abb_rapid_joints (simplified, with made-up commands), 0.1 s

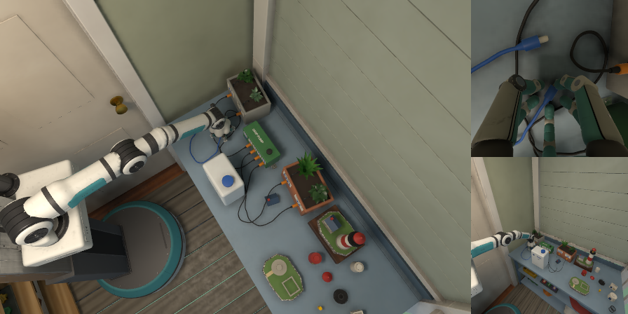R joints -22 95 28 8 48 72, 751 303 20, 11 15 -98, 58 -82 -6, 38, tips 0 -27 146, 26 -9 147, 16 22 147, -16 22 146, -26 -8 147. Torso joints 874. Base. Camera 662 -334 1474, 7 32 -95, 95 -32 -4
MoveAbsJ [-21.7,94.6,27.9,7.6,48.2,72.1], v10, fine, tool0;
g_MoveTo 38.0;
Set_thumb [0.0,-26.9,146.5];
Set_index [26.3,-8.9,147.1];
Set_middle [15.9,21.7,146.6];
Set_ring [-16.1,21.9,146.3];
Set_little [-25.8,-8.3,146.8];
Set_torso [874.0];
Set_base [0.0,0.0,0.0];

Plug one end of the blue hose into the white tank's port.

MoveAbsJ [-21.7,95.5,26.7,7.6,48.6,72.2], v50, fine, tool0;
g_MoveTo 38.3;
Set_thumb [0.0,-27.0,146.5];
Set_index [25.1,-8.1,146.3];
Set_middle [15.9,21.6,146.6];
Set_ring [-16.2,22.0,146.3];
Set_little [-25.9,-8.3,146.9];
Set_base [0.1,0.0,0.0];
